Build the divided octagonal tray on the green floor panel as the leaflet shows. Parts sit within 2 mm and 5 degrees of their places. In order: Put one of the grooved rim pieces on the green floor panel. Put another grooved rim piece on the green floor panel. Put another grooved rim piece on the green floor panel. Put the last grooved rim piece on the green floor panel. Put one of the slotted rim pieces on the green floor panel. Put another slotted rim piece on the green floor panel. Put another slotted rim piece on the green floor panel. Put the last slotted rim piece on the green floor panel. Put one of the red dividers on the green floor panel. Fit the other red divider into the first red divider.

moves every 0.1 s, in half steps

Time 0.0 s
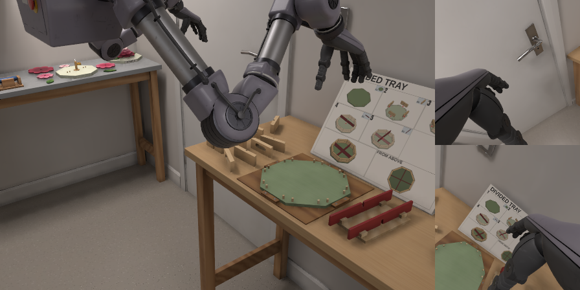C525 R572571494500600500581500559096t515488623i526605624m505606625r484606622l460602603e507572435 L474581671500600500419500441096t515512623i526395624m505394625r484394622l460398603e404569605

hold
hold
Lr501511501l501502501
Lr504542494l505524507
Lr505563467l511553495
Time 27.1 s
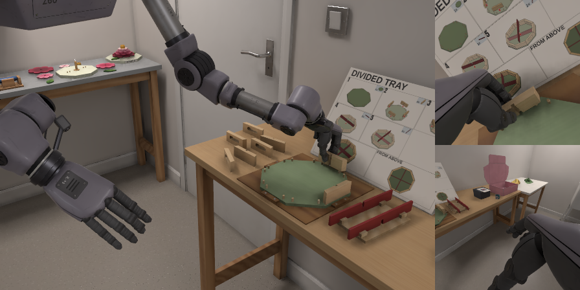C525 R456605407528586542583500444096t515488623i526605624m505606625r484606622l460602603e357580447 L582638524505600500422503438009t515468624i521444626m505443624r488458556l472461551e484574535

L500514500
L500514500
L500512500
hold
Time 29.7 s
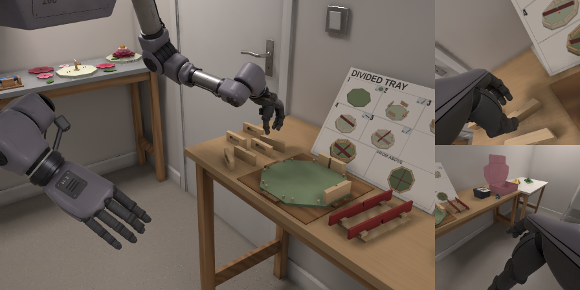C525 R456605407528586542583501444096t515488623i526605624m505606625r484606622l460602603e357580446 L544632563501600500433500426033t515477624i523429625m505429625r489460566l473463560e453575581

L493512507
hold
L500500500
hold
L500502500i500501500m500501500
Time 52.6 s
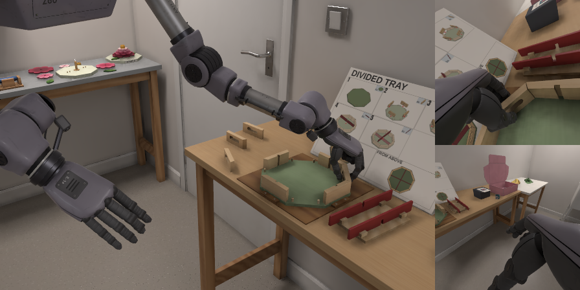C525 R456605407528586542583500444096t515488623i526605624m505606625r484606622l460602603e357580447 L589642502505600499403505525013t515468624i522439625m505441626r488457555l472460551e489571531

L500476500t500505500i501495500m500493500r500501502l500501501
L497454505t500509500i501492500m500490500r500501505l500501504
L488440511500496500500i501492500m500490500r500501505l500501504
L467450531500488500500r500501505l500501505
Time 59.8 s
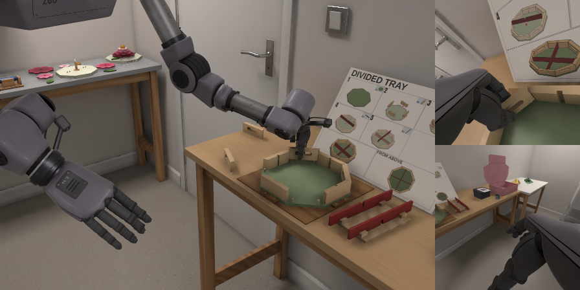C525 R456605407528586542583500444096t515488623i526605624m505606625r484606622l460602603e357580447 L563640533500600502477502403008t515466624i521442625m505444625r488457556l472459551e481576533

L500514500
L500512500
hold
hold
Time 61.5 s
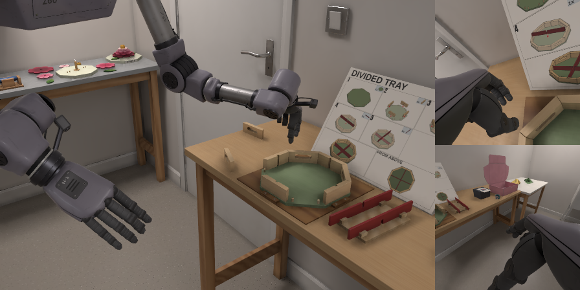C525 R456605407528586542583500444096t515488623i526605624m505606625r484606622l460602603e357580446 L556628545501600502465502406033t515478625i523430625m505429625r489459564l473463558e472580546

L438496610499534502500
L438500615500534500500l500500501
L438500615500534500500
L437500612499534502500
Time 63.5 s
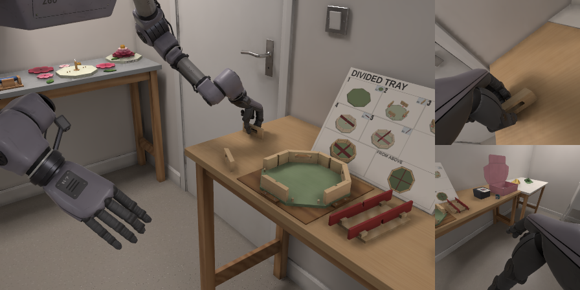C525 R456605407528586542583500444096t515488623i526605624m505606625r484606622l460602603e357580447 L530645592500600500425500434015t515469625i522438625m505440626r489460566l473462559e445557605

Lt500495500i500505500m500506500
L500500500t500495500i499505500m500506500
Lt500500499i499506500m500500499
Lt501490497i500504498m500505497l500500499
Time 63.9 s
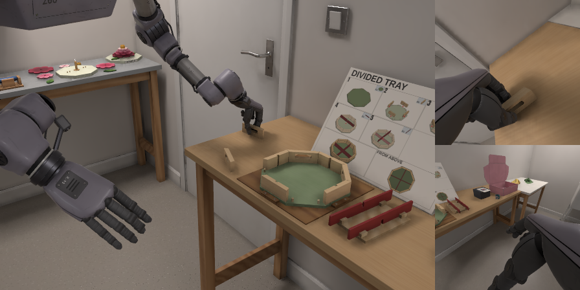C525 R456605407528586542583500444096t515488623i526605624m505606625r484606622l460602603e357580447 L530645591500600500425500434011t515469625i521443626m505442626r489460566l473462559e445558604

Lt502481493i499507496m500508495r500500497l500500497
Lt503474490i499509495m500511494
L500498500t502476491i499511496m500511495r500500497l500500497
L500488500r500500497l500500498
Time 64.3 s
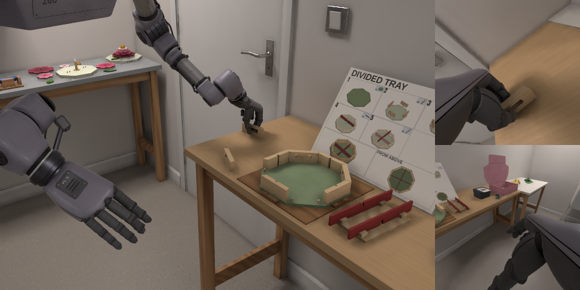C525 R456605407528586542583500444096t515488623i526605624m505606625r484606622l460602603e357580447 L530645591500600500425500434008t515466624i521442625m505443625r489460562l473462556e445558604

L500474500l500500498
L502452494500502500500r500500497l500500498
L501438481500506500500
L500442450500518500500r500499497l500499498
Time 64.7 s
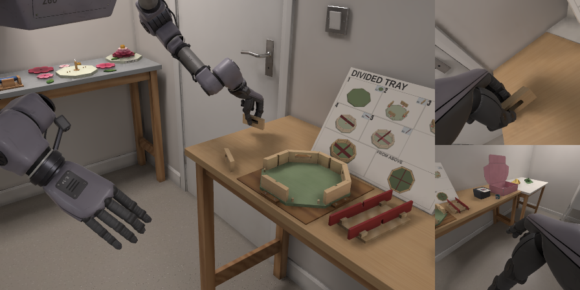C525 R456605407528586542583500444096t515488623i526605624m505606625r484606622l460602603e357580447 L530634589500600501422501437008t515466624i521442625m505443625r489460559l473462554e447550611

L498460417500528500500
L497480390500534500500
L497494375500540500500r500499499l500499499
L499500372499542497500
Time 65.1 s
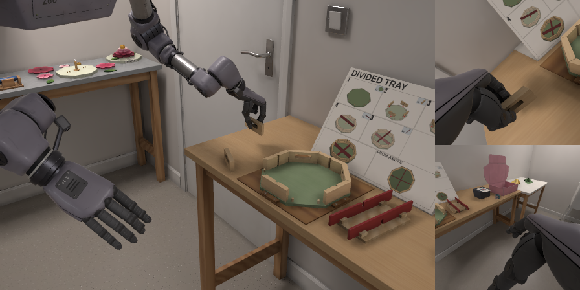C525 R456605407528586542583500444096t515488623i526605624m505606625r484606622l460602603e357580447 L530630564501600501408501460008t515466624i521442625m505443625r488458557l473461552e441560602

L499500372499544497500
L498500374500544500500r500499499l500499499
L498500374498542499500
L497500371499542497500
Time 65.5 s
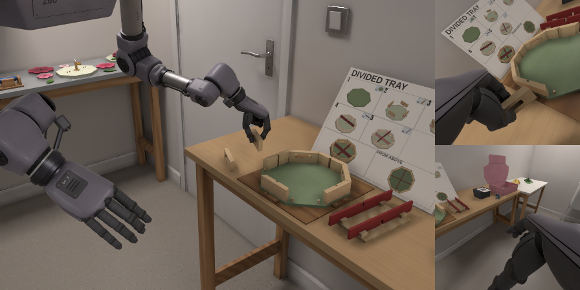C525 R456605407528586542583500444096t515488623i526605624m505606625r484606622l460602603e357580447 L529630536502600500400502491008t515466624i521442625m505443625r488457556l472460551e433576577

L497502375499542497500
L497502385498540499500
L499506408498532499500
L499520440500522500500
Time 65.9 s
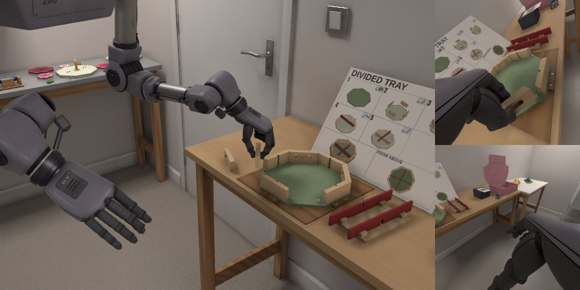C525 R456605407528586542583500444096t515488623i526605624m505606625r484606622l460602603e357580447 L529631513504600499402504518008t515466624i521442625m505443625r488457556l472460551e430582554

L498536467500512500500
L499534487
L499524497
L500512500
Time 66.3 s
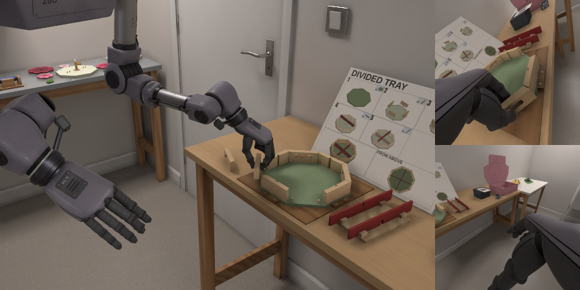C525 R456605407528586542583500444096t515488623i526605624m505606625r484606622l460602603e357580447 L529637510504600499402504521008t515466624i521442625m505443625r488457556l472460551e430582550

hold
L501500503
hold
L502500501
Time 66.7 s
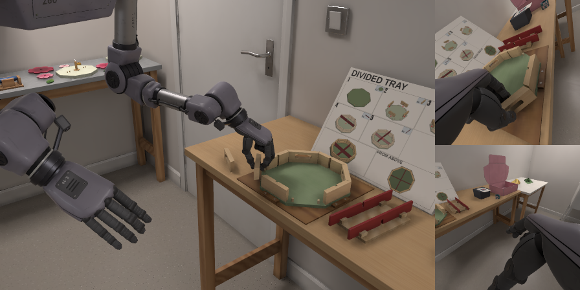C525 R456605407528586542583500444096t515488623i526605624m505606625r484606622l460602603e357580447 L529637511504600499402504521008t515466624i521442625m505443625r488457556l472460551e430582551

L508500498
L516502498502502501500
L520502499
L520502499502500501500
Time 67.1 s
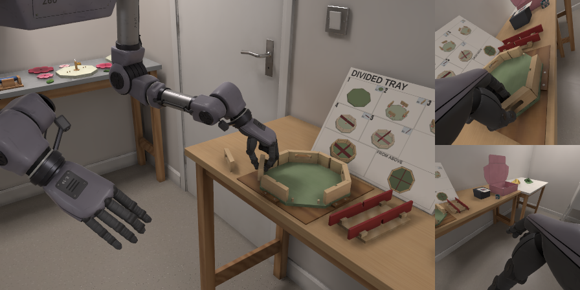C525 R456605407528586542583500444096t515488623i526605624m505606625r484606622l460602603e357580447 L532638510503600500402503522008t515466624i521442625m505443625r488457556l472460551e433583550

L513502499
L506504499
L503506499
L503508499
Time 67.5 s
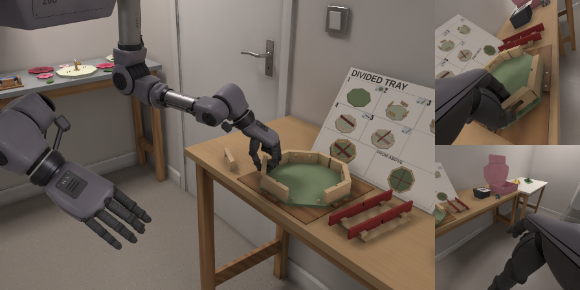C525 R456605407528586542583500444096t515488623i526605624m505606625r484606622l460602603e357580447 L533639510503600500402503522008t515466624i521442625m505443625r488457556l472460551e435583550

L500512500
L500514500
L500514500
L500510500
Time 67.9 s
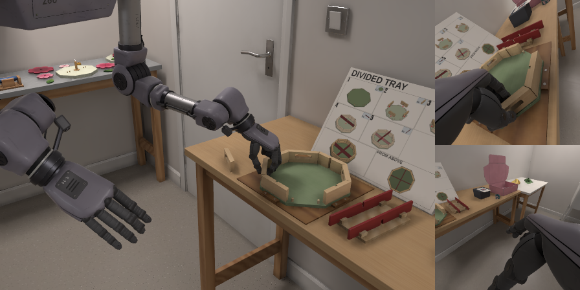C525 R456605407528586542583500444096t515488623i526605624m505606625r484606622l460602603e357580447 L534642510503600500402503521008t515466624i521442625m505443625r488457556l472460551e436583550

L500506500
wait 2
Lt502488497i500506498m500506498
L500500500t500499500i500500501m500501500
Lt500501500i500499500m500499500
hold
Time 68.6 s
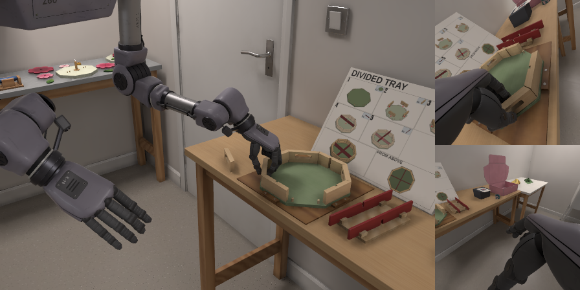C525 R456605407528586542583500444096t515488623i526605624m505606625r484606622l460602603e357580447 L534642510503600500402503521012t515468625i522441626m505442626r488457556l472460551e436583550

L497502501t500500499i500499499m500499499
L497498501t500500499i500499500m500499500
L497488501t500504500i501495500m500495500
L499472502500502500500t500508500i501491500m500490500r500502505l500501504
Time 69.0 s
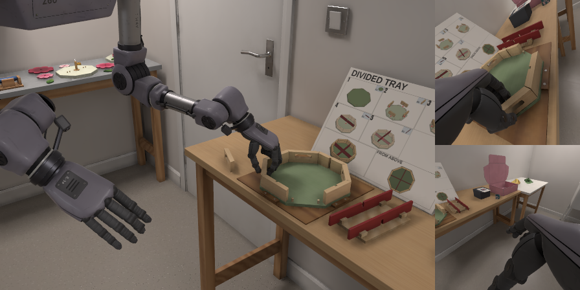C525 R456605407528586542583500444096t515488623i526605624m505606625r484606622l460602603e357580447 L533640510503600500402503522017t515470624i522437625m505438625r488457556l472460551e435583550

L495452504500508500500t500509501i501490500m500489500r500503506l501503505
L490438508500516500500t500506500r500503507l501502506
L481448518500532500500m500497500r500501505l500501504
L472470527499548502500r500500504l500500503
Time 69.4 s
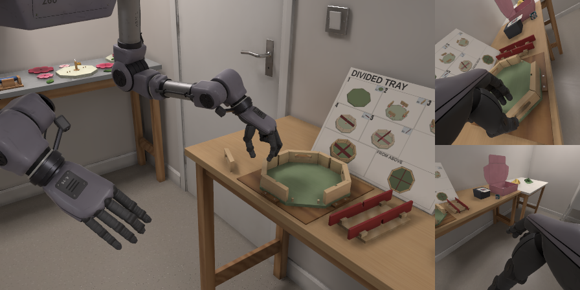C525 R456605407528586542583500444096t515488623i526605624m505606625r484606622l460602603e357580447 L530629513503600500408503539033t515477624i523429626m505429626r489460564l473462558e434582557

L463488533501560503500l500500502
L461496534502564501500
L461500534499566502500
L461502537499568502500
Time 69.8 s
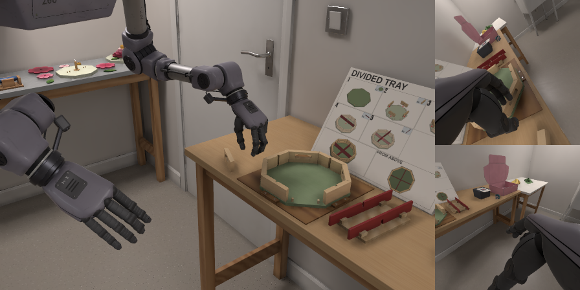C525 R456605407528586542583500444096t515488623i526605624m505606625r484606622l460602603e357580446 L521628520502600499437502578034t515478624i523429626m505429625r489460566l473462559e437575581

L463500538499564502500
L460500536499564502500
L460502536499566502500
L461502537501568503500
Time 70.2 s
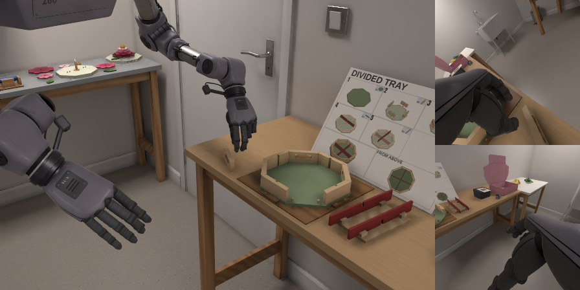C525 R456605407528586542583500444096t515488623i526605624m505606625r484606622l460602603e357580446 L513628528502600499481502598034t515478624i523429626m505429625r489460566l473462559e448561601

L461500537501568503500
L461500537499566502500
L461502537499564502500
L461502537502566501500
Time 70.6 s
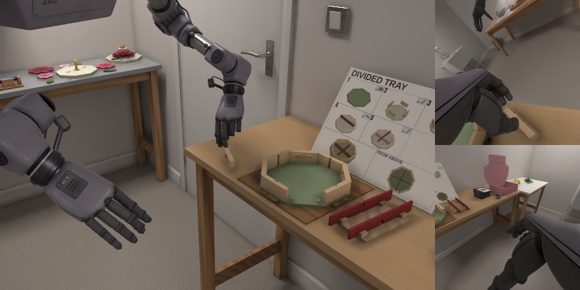C525 R456605407528586542583500444096t515488623i526605624m505606625r484606622l460602603e357580447 L504628535501600498530501595034t515478624i523429626m505429625r489460566l473462559e459550610

L464500536502566501500
L462500535502566501500
L461502537502568501500
L461502537502568501500
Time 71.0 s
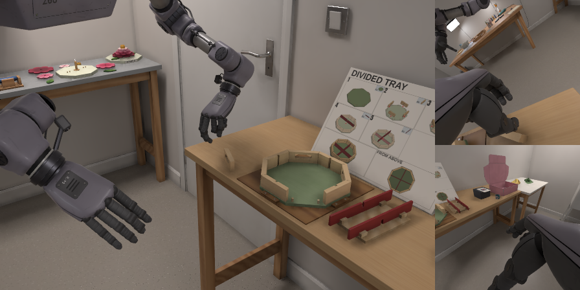C525 R456605407528586542583500444096t515488623i526605624m505606625r484606622l460602603e357580447 L495628543500600499573501569034t515478624i523429626m505429625r489460566l473462559e462549610

L462502535502564501500
L462500535502564501500
L466500533502558501500
L472502527503550499500
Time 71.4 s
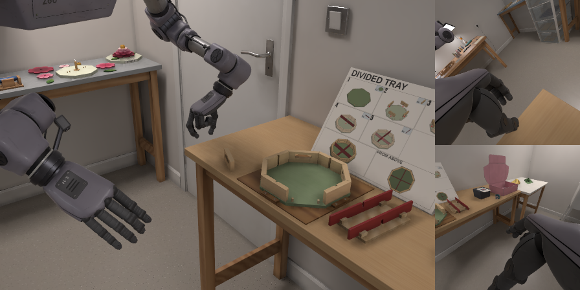C525 R456605407528586542583500444096t515488623i526605624m505606625r484606622l460602603e357580447 L487628550500600499595501530034t515478624i523429626m505429625r489460566l473462559e457554607

L483502518503532499500
L492502509502516501500
L497500505
L499500502
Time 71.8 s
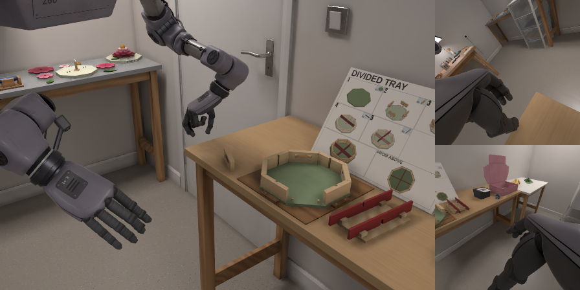C525 R456605407528586542583500444096t515488623i526605624m505606625r484606622l460602603e357580447 L485628552500600499598501519034t515478624i523429626m505429625r489460566l473462559e454557604

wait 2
B501500500
B509499500
B524497500
B539496500
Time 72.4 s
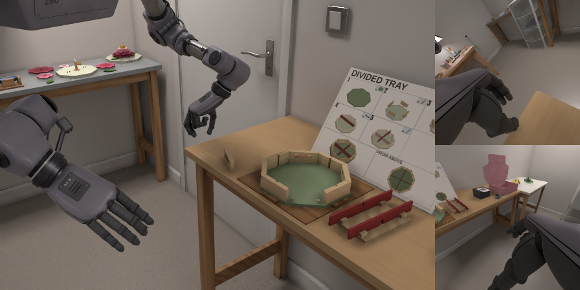C525 R458605405528586542583501444096t515488623i526605624m505606625r484606622l460602603e360580444 L488628550499600500598501519034t515478624i523429626m505429625r489460566l473462559e457557602

B550495501
B552495501
B548495500
B536496500
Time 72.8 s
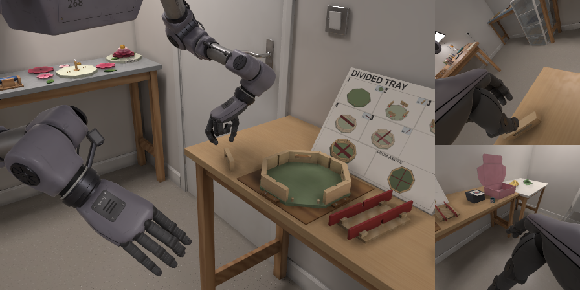C525 R477604390528586542583500444096t515488623i526605624m505606625r484606622l460602603e377580430 L506628535500600499598500519034t515478624i523429626m505429625r489460566l473462559e474557588

B521498500
hold
hold
hold
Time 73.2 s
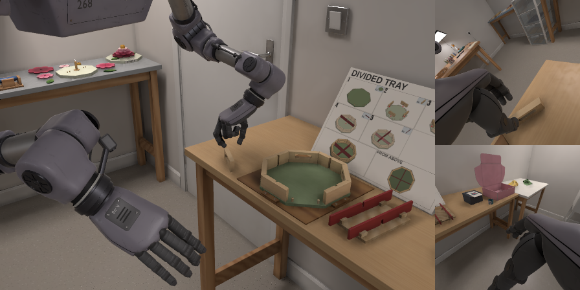C525 R480605387528586542583501444096t515488623i526605624m505606625r484606622l460602603e381580426 L509628532499600500598501519034t515478624i523429626m505429625r489460566l473462559e478557584

hold
hold
hold
hold
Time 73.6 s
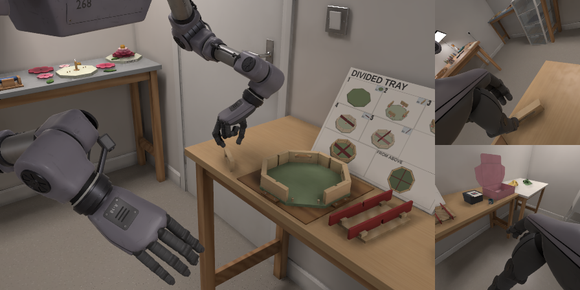C525 R480605387528586542583500444096t515488623i526605624m505606625r484606622l460602603e381580427 L509628532499600500598501519034t515478624i523429626m505429625r489460566l473462559e478557585

L497516501t500497500i500504500m500504500
L496534502501500498500t500496500i499506500m500505500
L496548499t500496500m500505500
L498552499t500496500i499506500m500505500
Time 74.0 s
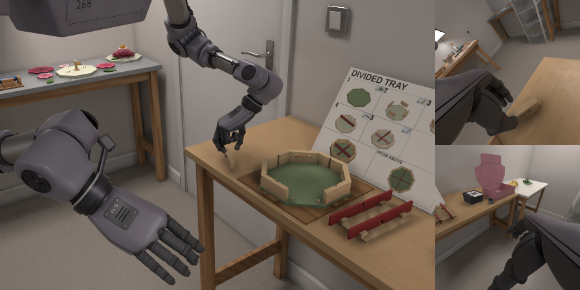C525 R480605387528586542583500444096t515488623i526605624m505606625r484606622l460602603e381580427 L509635532500600500598500519025t515474624i522434626m505434625r489460566l473462559e473563579

L500550500t500496500i499506500m500505500
L500546500i499506500m500505500
L500534500t500496501i499506500m500506500
L500518500t500496501i499506500m500506500
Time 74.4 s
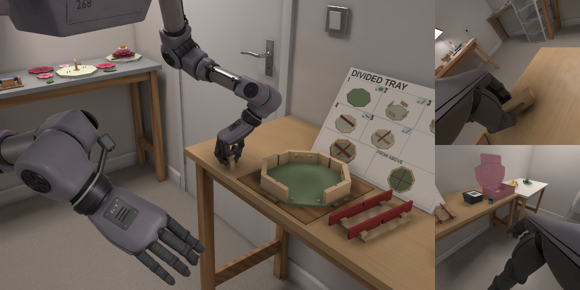C525 R480605387528586542583500444096t515488623i526605624m505606625r484606622l460602603e381580427 L509644532500600500598500519015t515470624i522441626m505440626r489460566l473462559e470569571

Lt500495500i499507500m500506500
Lt500499499i500502499m500506499
Lt501489497i500505498m500504498
Lt502479493i499508496m500506496r500500497l500500498
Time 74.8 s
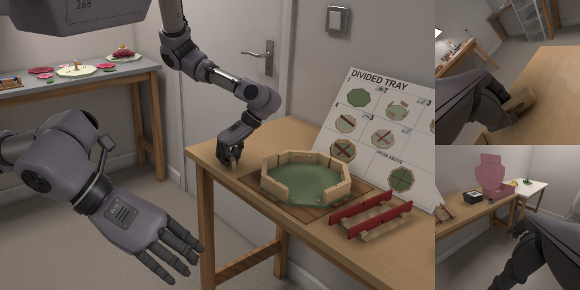C525 R480605387528586542583500444096t515488623i526605624m505606625r484606622l460602603e381580427 L509645532500600500598500519010t515470625i521444626m505445626r489460566l473462559e469569571

Lt503472490i499512495m500509495
Lt503474491m500510495r500500497l500500497
L500490500500498500500t503476491i499513495r500500497
L501476498m500510494l500500498
